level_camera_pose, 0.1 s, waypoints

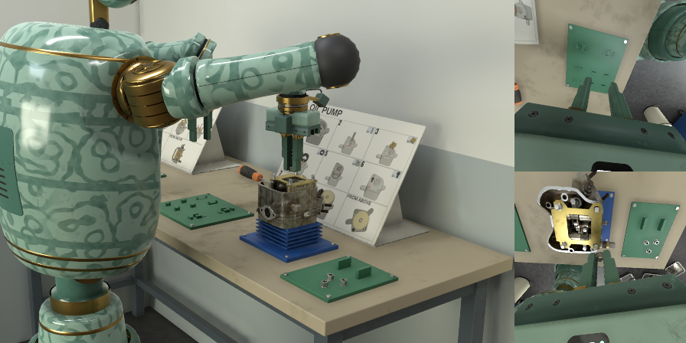R 77 401 1552, 1 100 0, 79 -1 -61, 12. L -140 394 1814, -1 100 1, -81 0 -58, 30. Base. Camera 606, 0 26 97, 100 -1 0
R519600638501600500579499439012 L465599703499600501419500442030 B500500500

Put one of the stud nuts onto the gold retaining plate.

R519603640501600501583500444000
